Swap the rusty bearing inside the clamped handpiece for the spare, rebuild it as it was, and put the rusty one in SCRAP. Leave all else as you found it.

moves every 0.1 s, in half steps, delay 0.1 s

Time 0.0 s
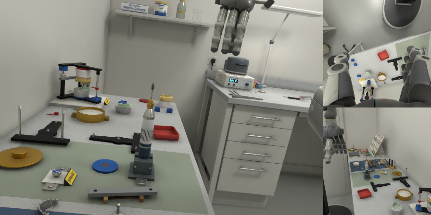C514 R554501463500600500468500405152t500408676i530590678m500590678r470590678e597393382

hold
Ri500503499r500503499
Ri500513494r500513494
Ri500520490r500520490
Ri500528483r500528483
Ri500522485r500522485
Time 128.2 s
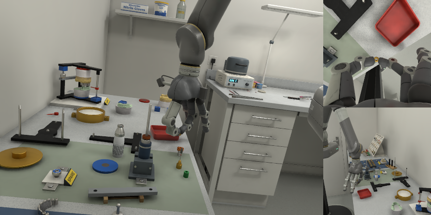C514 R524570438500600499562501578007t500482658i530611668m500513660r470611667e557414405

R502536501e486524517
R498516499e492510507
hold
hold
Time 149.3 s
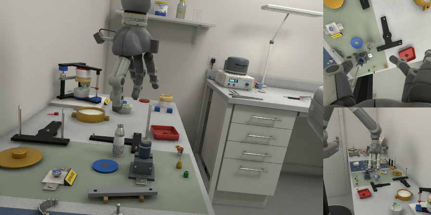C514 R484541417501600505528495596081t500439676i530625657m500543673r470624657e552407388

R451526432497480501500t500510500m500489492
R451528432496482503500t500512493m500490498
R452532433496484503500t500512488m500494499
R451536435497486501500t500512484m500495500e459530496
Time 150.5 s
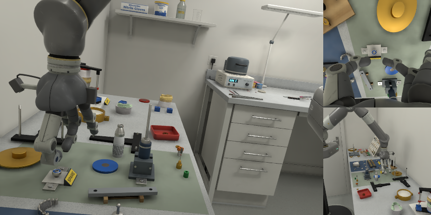C514 R457566380500600501506499600029t500472658i530625657m500524660r470624657e525427381

R500498500500500500500
R500498500
hold
hold
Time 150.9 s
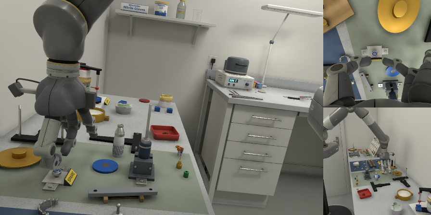C514 R457569380500600501506499600027t500473658i530625657m500524660r470624657e524427380

hold
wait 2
R496518495
R493534492
R495536493
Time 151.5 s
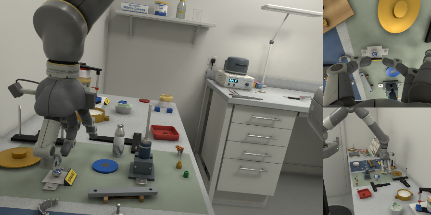C514 R457570379500600501506499600027t500473658i530625657m500524660r470624657e523428380

R498524499
R502510501
R500502500
hold
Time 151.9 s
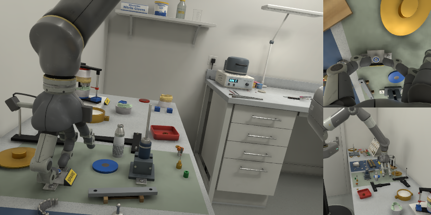C514 R456576378500600501506499600027t500473658i530625657m500524660r470624657e521432380

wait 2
Rt500503500m500495500
hold
Rt500504500m500495500
Rt500504500m500495500
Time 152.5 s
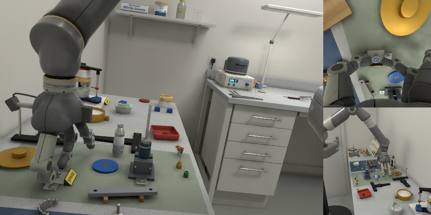C514 R456576378500600501506499600023t500475658i530625657m500521660r470624657e521432380

Rt500504500m500495500
Rt500504500m500495500
Rt500504500m500495500
Rt500500499m500499499
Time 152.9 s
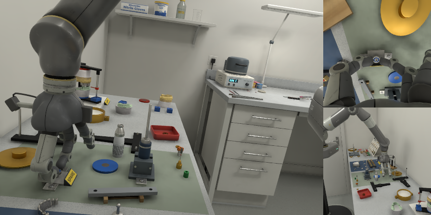C514 R456576378500600501506499600014t500478658i530625657m500516660r470624657e521432380

Ri500496503m500498498r500497503
Ri500494505r500494505
Rt500502499i500494505m500497499r500495504
Ri500495504m500498500
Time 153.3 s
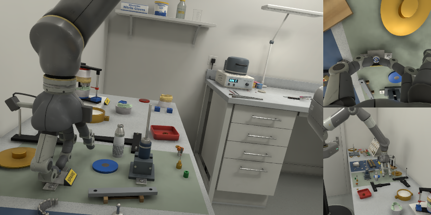C514 R456576378500600501506499600012t500479658i530621659m500514659r470622659e521432380

Ri500496503r500497502
Rr500497502
Rt500501500
Rt500503499m500495498
hold
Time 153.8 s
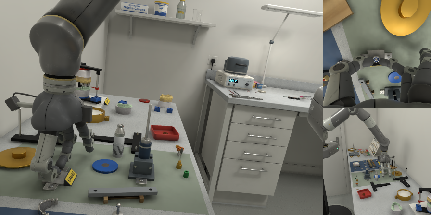C514 R456576378500600501506499600011t500479658i530616664m500514660r470616663e521432380

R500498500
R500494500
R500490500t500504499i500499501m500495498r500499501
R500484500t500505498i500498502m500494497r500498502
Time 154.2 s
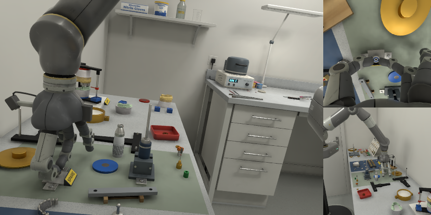C514 R456575378500600501506499600011t500479658i530616664m500513660r470616664e521431380

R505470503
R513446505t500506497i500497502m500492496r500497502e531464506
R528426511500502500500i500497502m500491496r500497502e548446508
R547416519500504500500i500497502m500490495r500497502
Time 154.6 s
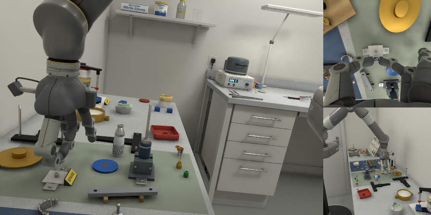C514 R458566379500600501507499600009t500480658i530613666m500513660r470613666e525426380

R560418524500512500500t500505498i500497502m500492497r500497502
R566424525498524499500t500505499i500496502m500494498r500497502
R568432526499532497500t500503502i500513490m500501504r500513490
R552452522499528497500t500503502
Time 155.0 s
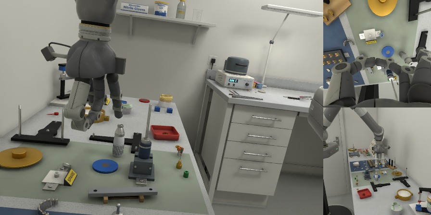C514 R471548384499600501520499598000t500485656i530609668m500505657r470610668e540411380

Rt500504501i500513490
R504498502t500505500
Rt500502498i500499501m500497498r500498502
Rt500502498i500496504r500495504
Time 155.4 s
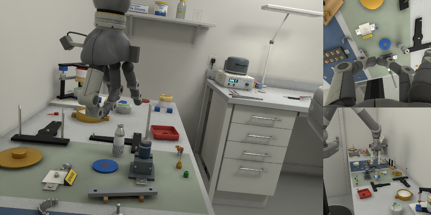C514 R476544386500600501528499596000t500488659i530624657m500507661r470624658e547406378

R500500500500498500500i500495505r500494505
R491504504503476504500t500499499i500497502m500500499r500498502
R480508507503448506500t500493499i500501499m500509500r500503498
R476514507504426509500t500488501i500505496m500516501r500505495
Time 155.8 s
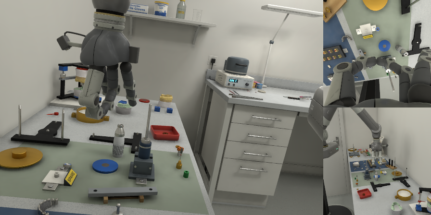C514 R475544386499600502521498598000t500487658i530619662m500507660r470619662e547406378

R475520509505412512500t500488501i500505496m500515501r500504496
R479524509503406515500t500492500i500505496r500504496
R482526508499406515500i500503497e511524568
R484522509497408514500m500502500e514532583
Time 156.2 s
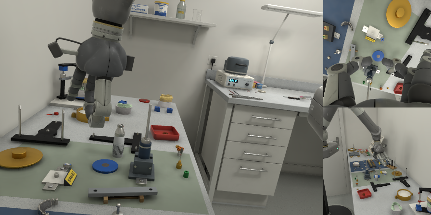C514 R469549388488599500451494587024t500475658i530623659m500523660r470620661e546409385

R483522511495412513500t500499500i500503497e516542588
R484522509493416512500e514552592
R485522507492418510500e511564593
R484522509491420509500
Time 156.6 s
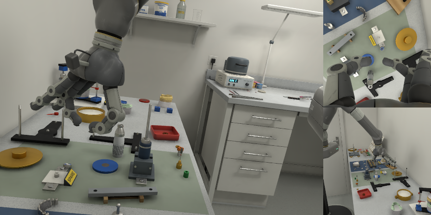C514 R465554390484598486408490538027t500474658i530622660m500524660r470621660e549418404

R484524509489422508500
R482524508490424506500
R477534508491430504500
R472548510490438501500
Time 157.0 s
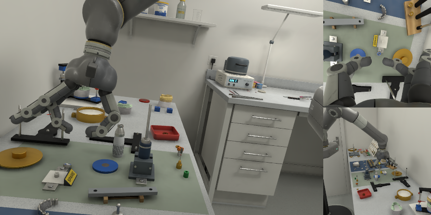C514 R462559391492596471403486481027t500474658i530622659m500524660r470621660e549435421

R476554507493460501500
R484550505
R492532502502498501500
hold
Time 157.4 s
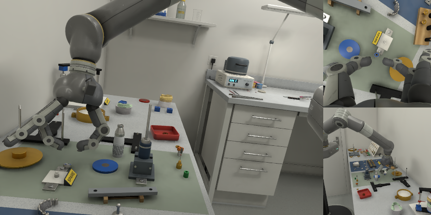C514 R457570393499594466410484459027t500474658i530622659m500524660r470621660e541451425

R500502500
hold
hold
hold
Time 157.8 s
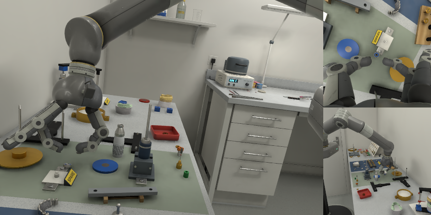C514 R457571393499594467410484459027t500474658i530622659m500524660r470621660e540452424

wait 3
R498518495
R500536488
R500536488
R500522491
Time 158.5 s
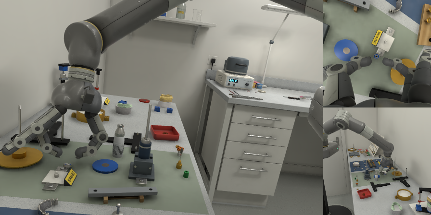C514 R457575391499594467410485459027t500474658i530622659m500524660r470621660e539454424

R500510496
hold
hold
R500500500
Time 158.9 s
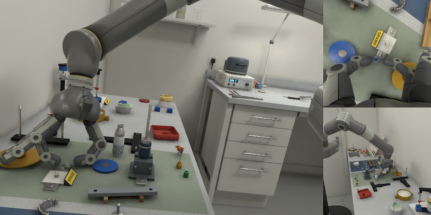C514 R457578390499594467410484459027t500474658i530622659m500524660r470621660e538456424

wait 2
Rt500506500i500503497m500495500r500504496
hold
Rm500495500
Rt500503500i500503497m500495500
Rt500502500m500495500
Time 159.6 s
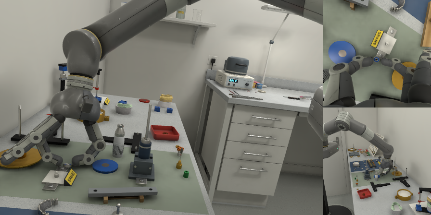C514 R457578390499594467410484459019t500478658i530622660m500520660r470620661e538456424

Rt500503500m500495500
Rt500504500m500495500
Rt500499500m500498500
Rt500500499i500502498m500498498r500503497
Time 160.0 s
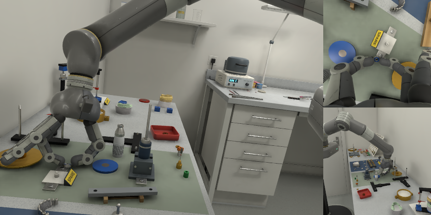C514 R457578390499594467410484459011t500481658i530621660m500515661r470620661e538456424

Ri500501499r500502499
Rt500502499i500500499m500497499r500501499
Ri500500499r500501499
Ri500501499r500498501
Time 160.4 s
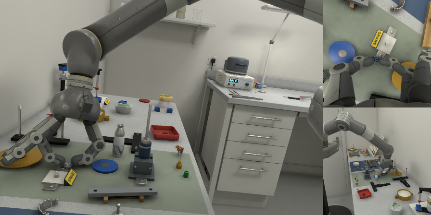C514 R457578390499594467410484459011t500480658i530619662m500514660r470620661e538456424

Rr500497503
Rr500496503
Rt500505497m500493496
Rt500507496i500502498m500490494r500497502
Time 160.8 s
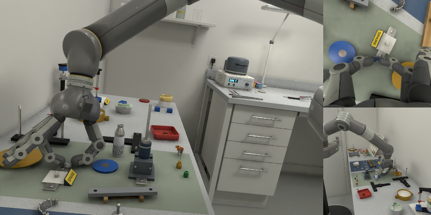C514 R457578390499594467410484459011t500480658i530616665m500514660r470618663e538456424

R500496500t500508496i500501499m500489494r500495503e504504505
R500492500i500500499m500488494r500494504
R500486500i500501499r500494504
R500482500t500509495m500487493r500495503
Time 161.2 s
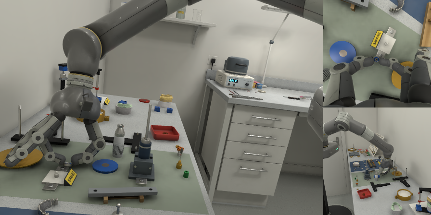C514 R457577390499594467410484459011t500480658i530612667m500514660r470611667e538456425

R500486500i500503498m500486492r500495503
R500494500
Rt500510494i500502498m500485491r500496502
hold
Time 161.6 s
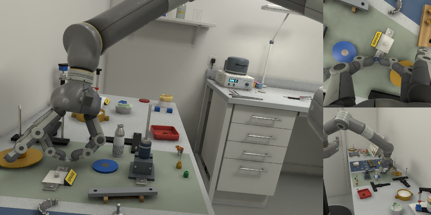C514 R457574390499594467410484459011t500480658i530613667m500514660r470606670e539454424

Rt500512493i500499501m500483490r500496502
Ri500494504m500482490r500497502
hold
Rt500513493i500496502m500481489r500497502
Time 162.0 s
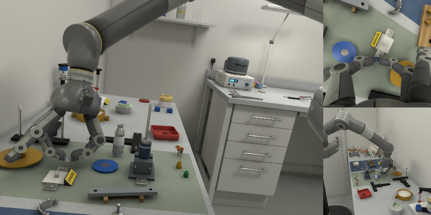C514 R457574390499594467410484459011t500480658i530610669m500514661r470602672e539454424

Rt500513492i500497502m500480488r500496502
R503486499t500514492i500496502m500479487r500496502
R509464500i500494503r500496502
R521440503
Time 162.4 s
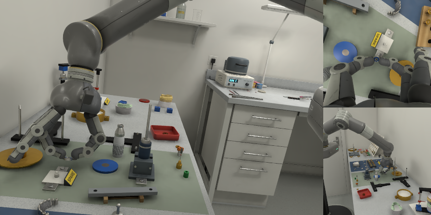C514 R457572390499594467410484459010t500480659i530604672m500514661r470598675e539453424

R537422507t500514491i500495502r500497501
R545422506503520499500i500495502
R545436504505554498500i500495502
R545448502508576498500e561404467
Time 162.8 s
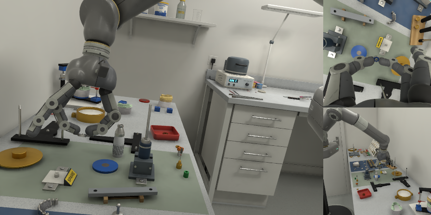C514 R464558391496595468408485464010t500480659i530598674m500514661r470595676e549439424

R542458502507582495500e548404446
R538462501507584492500e531406426
R536464501508586490500e521414411
R536466501508588490500e513422402
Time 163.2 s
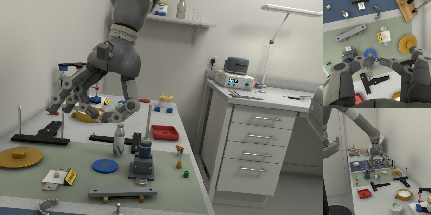C514 R474547392483597483405489530010t500480659i530596676m500514661r470595676e560418412

R536468501506592489500e509434400
R536468501504594489500e507446404
R535468503502594488500e506458414
R535468503500592487500e507468429
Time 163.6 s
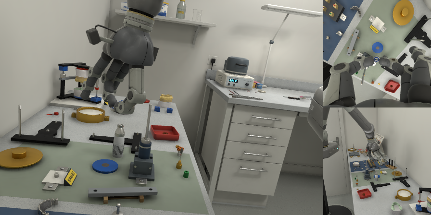C514 R481541393483599497440492579010t500480659i530596676m500514661r470595676e562403391

R537468504498592487500e510476444
R540468506497594489500e514482458
R545468506495594488500
R549470506492590489500
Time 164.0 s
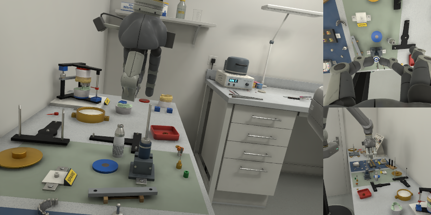C514 R491533394494600505516496599010t500480659i530596676m500514661r470595676e565397378

R546478507493574492500
R542488507494554494500
R526494503497530496500
hold
